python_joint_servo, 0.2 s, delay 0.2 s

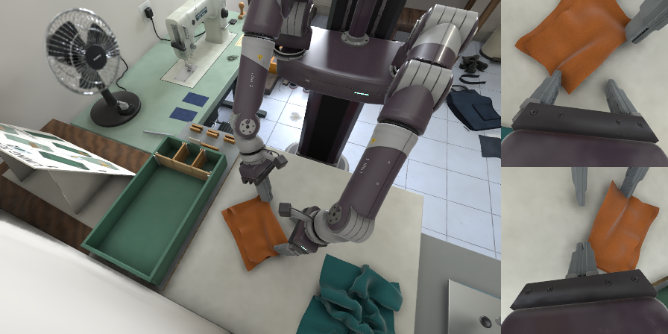R joints -2 16 68 60 -122 -26 -132, 524 -88 30, 32 39 -87, 95 -18 27, 1. L joints -9 61 25 37 -148 -57 -106, 600 2 21, -1 -45 -89, -99 12 -5, 83. Torso joints 706. Base. Camera 814 15 657, -49 -25 -84, -39 92 -4
right.servo_j([-0.038, 0.273, 1.192, 1.053, -2.127, -0.457, -2.303])
right.gripper.move(0.001)
left.servo_j([-0.160, 1.073, 0.432, 0.642, -2.587, -0.997, -1.848])
left.gripper.move(0.083)
torso.move(0.706)
base.move(0.000, 0.000, 0.000)

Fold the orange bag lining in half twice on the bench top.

right.servo_j([-0.032, 0.285, 1.155, 1.068, -2.156, -0.480, -2.264])
right.gripper.move(0.016)
left.servo_j([-0.142, 1.060, 0.414, 0.639, -2.532, -1.042, -1.836])
left.gripper.move(0.050)
